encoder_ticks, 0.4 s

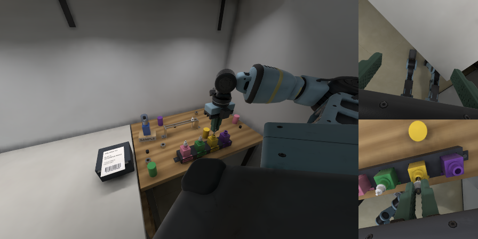R joints 103 115 -65 128 101 -91 50, 276 -513 124, 1 0 -100, -57 -82 0, 11. L joints 152 34 -90 105 119 -99 73, 442 134 272, 0 0 -100, 0 -100 0, 110. Torso joints 338. Head -57 34. Camera 184 -74 457, 45 -69 -57, -84 -54 0
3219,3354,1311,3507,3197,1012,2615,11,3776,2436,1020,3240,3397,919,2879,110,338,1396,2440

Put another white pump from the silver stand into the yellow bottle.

3203,3358,1274,3516,3170,1058,2614,0,3776,2436,1019,3240,3397,919,2879,110,338,1397,2440
